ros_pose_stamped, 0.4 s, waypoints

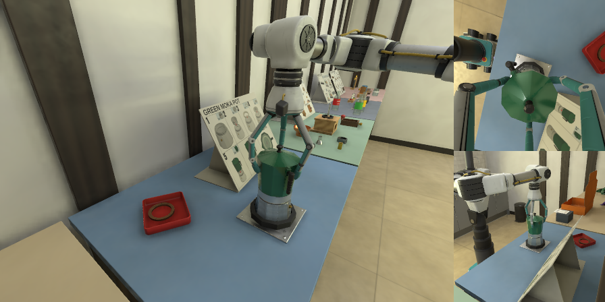R 499 -33 159, 0 0 -100, 95 -31 0, 93, tips 0 -53 199, 45 26 199, -47 27 199. Camera 373 439 419, 46 -78 -41, -86 -51 0
pose: {position: {x: 0.4993, y: -0.0335, z: 0.1586}, orientation: {x: -0.810, y: -0.587, z: -0.001, w: 0.000}}
gripper: {position: 0.0932}
thumb: {thumb_x: 0.0000, thumb_y: -0.0532, thumb_z: 0.1989}
index: {index_x: 0.0446, index_y: 0.0256, index_z: 0.1994}
middle: {middle_x: -0.0473, middle_y: 0.0270, middle_z: 0.1994}

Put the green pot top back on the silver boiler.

pose: {position: {x: 0.5011, y: -0.0345, z: 0.1586}, orientation: {x: -0.997, y: -0.081, z: 0.000, w: 0.000}}
gripper: {position: 0.0779}
thumb: {thumb_x: 0.0000, thumb_y: -0.0299, thumb_z: 0.1968}
index: {index_x: 0.0181, index_y: 0.0105, index_z: 0.1954}
middle: {middle_x: -0.0209, middle_y: 0.0066, middle_z: 0.1954}
